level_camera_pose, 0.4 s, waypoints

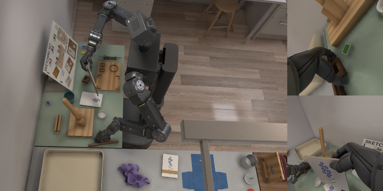R -143 1381 844, 34 67 -66, -91 5 -41, 1, tips 13 30 104, 19 45 105, 6 44 105, -8 36 47, -18 35 43. L -34 1698 502, 4 96 -29, 99 1 17, 72, tips 13 3 104, 20 -82 105, 5 -82 105, -8 -34 55, -18 -33 49. Base. Camera 1712, 13 89 44, 99 -14 0
R464845461534567434409505459001t500500500i500500500m500500500r500500500l500500500 L492924375504596471599501517072t500500500i500500500m500500500r500500500l500500500 B500500500

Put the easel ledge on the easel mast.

R464845461534567434409505459000t500514495i499493497m499493497 L483907384523596483595474482067t500497500i499502500m500503500l501500501
